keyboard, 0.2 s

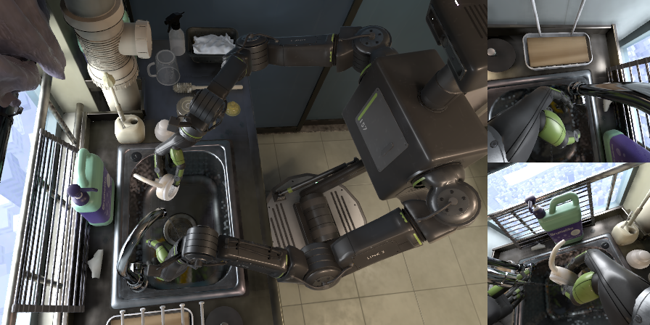R -98 841 348, 7 68 -73, -85 43 31, 6, tips 14 34 123, 24 57 124, 6 54 124, -10 43 56, -22 42 51. L -139 917 182, -66 57 49, -13 -73 67, 43, tips 15 -18 125, 24 -76 125, 7 -76 125, -10 -40 66, -21 -39 60. Base. Camera 1015, 9 89 44, 99 -10 0

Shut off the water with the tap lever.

R> d6 f7 s38 k5 e3 l4 x6
